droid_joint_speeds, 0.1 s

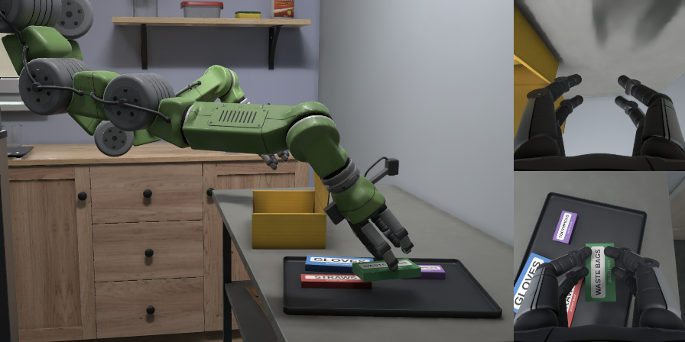R joints 24 28 43 19 42 -71 69, 733 -402 82, 58 10 -81, 17 -99 0, 16, tips 18 -18 144, 18 15 144, -18 27 147, -18 -26 147. L joints 12 -7 36 93 45 -104 -75, 599 255 135, 61 -9 -79, 14 99 0, 52, tips 18 34 147, 18 -34 147, -18 -34 147, -18 34 147. Torso joints 690. Base. Camera 450 -1423 402, 5 98 -18, 100 -5 0

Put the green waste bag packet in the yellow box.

[0.01, -0.03, 0.04, 0.01, 0.01, -0.03, 0.01, 0.87, 0.000, 0.000, 0.000, 0.000, 0.000, 0.000, 0.000, 0.000, 0.000, 0.000, 0.000, 0.000, 0.00, 0.00, 0.00, 0.00, 0.00, 0.00, 0.00, 0.59, 0.000, 0.000, 0.000, 0.000, 0.000, 0.000, 0.000, 0.000, 0.000, 0.000, 0.000, 0.000, 0.000, 0.000, 0.000, 0.00]
